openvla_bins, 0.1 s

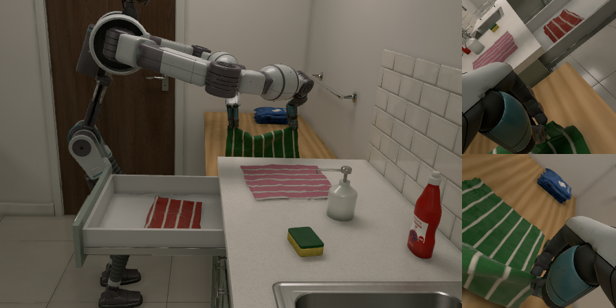R 291 -129 2025, 7 94 33, -2 -33 95, 0, tips 22 51 150, 30 70 153, 6 71 153. L 8 -139 2015, 3 94 33, -3 -33 94, 0, tips 21 -51 151, 29 -69 153, 6 -70 153. Base. Camera 1503, 5 -94 -33

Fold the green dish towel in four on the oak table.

129 125 135 128 128 128 0 128 128 128 128 128 128 128 128 128 129 125 135 128 128 128 0 128 128 128 128 128 128 128 128 128 128 128 128
